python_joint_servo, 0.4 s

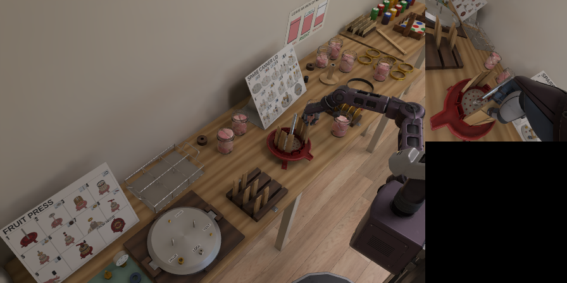R joints 109 75 -116 85 109 -48 -23, 519 -392 208, 0 0 -100, 90 43 0, 4, tips 13 30 104, 20 46 106, 6 47 105, -8 34 52, -18 34 47. Torso joints 642. Base. Camera 105 755 1331, 44 -51 -74, -76 -65 0
arm.servo_j([1.907, 1.302, -2.027, 1.476, 1.907, -0.839, -0.396])
arm.gripper.move(0.004)
arm.move_thumb(0.013, 0.030, 0.104)
arm.move_index(0.020, 0.046, 0.106)
arm.move_middle(0.006, 0.047, 0.105)
arm.move_ring(-0.008, 0.034, 0.052)
arm.move_little(-0.018, 0.034, 0.047)
torso.move(0.642)
base.move(0.000, 0.000, 0.000)

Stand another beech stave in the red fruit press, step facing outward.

arm.servo_j([1.896, 1.299, -2.026, 1.475, 1.906, -0.827, -0.397])
arm.gripper.move(0.000)
arm.move_thumb(0.014, 0.035, 0.103)
arm.move_index(0.019, 0.043, 0.104)
arm.move_middle(0.005, 0.045, 0.104)
arm.move_ring(-0.009, 0.035, 0.051)
